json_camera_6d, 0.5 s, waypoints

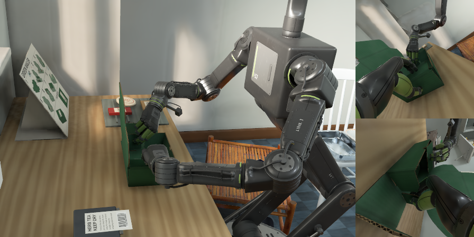R -152 81 1440, -69 71 16, 23 42 -88, 0, tips 15 39 123, 23 51 125, 6 51 125, -10 43 56, -22 42 51. L -66 156 1245, -19 54 82, 16 84 -51, 47, tips 15 -17 124, 24 -79 126, 6 -80 126, -10 -40 66, -21 -39 59. Base. Camera 739, 7 -90 -42
{"right": {"position": [-0.152, 0.081, 1.440], "rotation": [0.686, 0.569, 0.454, 0.230, 0.423, -0.877], "gripper": 0.000, "thumb": [0.015, 0.039, 0.123], "index": [0.023, 0.051, 0.125], "middle": [0.006, 0.051, 0.125], "ring": [-0.010, 0.043, 0.056], "little": [-0.022, 0.042, 0.051]}, "left": {"position": [-0.066, 0.156, 1.245], "rotation": [0.969, -0.032, 0.247, 0.159, 0.843, -0.514], "gripper": 0.047, "thumb": [0.015, -0.017, 0.124], "index": [0.024, -0.079, 0.126], "middle": [0.006, -0.080, 0.126], "ring": [-0.010, -0.040, 0.066], "little": [-0.021, -0.039, 0.059]}, "base": [0.000, 0.000, 0.000]}

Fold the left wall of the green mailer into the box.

{"right": {"position": [-0.151, 0.086, 1.443], "rotation": [0.698, 0.555, 0.452, 0.230, 0.424, -0.876], "gripper": 0.001, "thumb": [0.026, 0.079, 0.099], "index": [0.017, 0.028, 0.112], "middle": [0.005, 0.034, 0.116], "ring": [-0.010, 0.043, 0.056], "little": [-0.021, 0.042, 0.051]}, "left": {"position": [-0.067, 0.169, 1.251], "rotation": [0.967, -0.035, 0.254, 0.194, 0.745, -0.638], "gripper": 0.042, "thumb": [0.015, -0.017, 0.124], "index": [0.023, -0.075, 0.125], "middle": [0.006, -0.074, 0.125], "ring": [-0.010, -0.040, 0.066], "little": [-0.021, -0.039, 0.059]}, "base": [0.000, 0.000, 0.000]}
